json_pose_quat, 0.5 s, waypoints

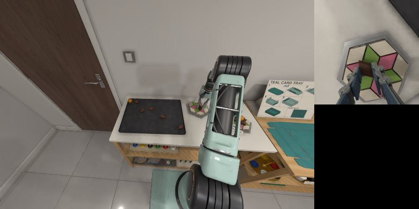R 606 -188 68, 0 -1 -100, 45 89 -1, 25. Base. Camera 0 140 714, 68 4 -73, 6 -100 0
{"arm": {"position": [0.606, -0.188, 0.068], "rotation": [0.000, 0.231, 0.973, -0.004], "gripper": 0.025}, "base": [0.000, 0.000, 0.000]}

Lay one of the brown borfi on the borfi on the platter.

{"arm": {"position": [0.606, -0.188, 0.056], "rotation": [0.001, 0.231, 0.973, -0.004], "gripper": 0.022}}
